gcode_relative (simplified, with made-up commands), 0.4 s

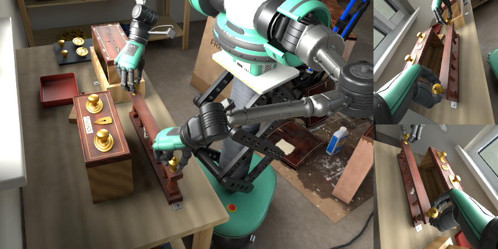R 446 -62 141, 1 0 -100, 85 53 0, 20, tips 14 27 124, 24 64 126, 6 60 125, -10 41 57, -21 41 52. L 510 281 139, 0 0 -100, -39 92 0, 21, tips 13 -25 124, 24 -61 125, 5 -60 125, -10 -40 59, -21 -40 54. Camera 838 775 773, -45 -61 -65, -83 55 6

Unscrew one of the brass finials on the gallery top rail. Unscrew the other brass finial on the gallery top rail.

T1 G91 G1 X0.5 Y0.1 Z0.3 A-0.1 B0.1 C28.4 S5.4
T1 M100 (thumb) 0.9 -0.5 -0.1
T1 M100 (index) -0.6 -1.0 -0.2
T1 M100 (little) -0.3 0.9 -0.8
T2 G91 G1 X-0.1 Y-0.6 Z0.3 A0.3 B0.3 C28.2 S5.7
T2 M100 (little) -0.1 -0.2 -1.1
